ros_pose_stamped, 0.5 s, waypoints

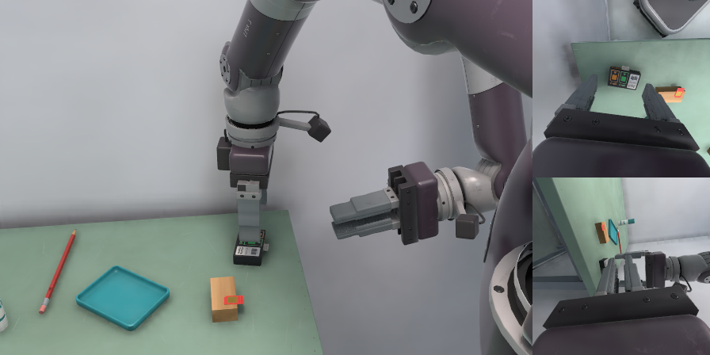R 363 -105 96, 71 68 -18, 12 13 98, 16. L 494 -91 63, 0 1 -100, -48 88 1, 80. Camera 87 482 572, 47 -70 -54, -83 -56 0
right_pose: {position: {x: 0.3629, y: -0.1055, z: 0.0955}, orientation: {x: 0.295, y: 0.707, z: 0.589, w: 0.255}}
right_gripper: {position: 0.0158}
left_pose: {position: {x: 0.4942, y: -0.0912, z: 0.0631}, orientation: {x: 0.245, y: -0.969, z: -0.003, w: 0.001}}
left_gripper: {position: 0.0800}

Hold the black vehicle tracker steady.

right_pose: {position: {x: 0.3630, y: -0.1056, z: 0.0955}, orientation: {x: 0.296, y: 0.707, z: 0.589, w: 0.255}}
left_pose: {position: {x: 0.4899, y: -0.0851, z: 0.0164}, orientation: {x: 0.238, y: -0.971, z: -0.006, w: -0.002}}
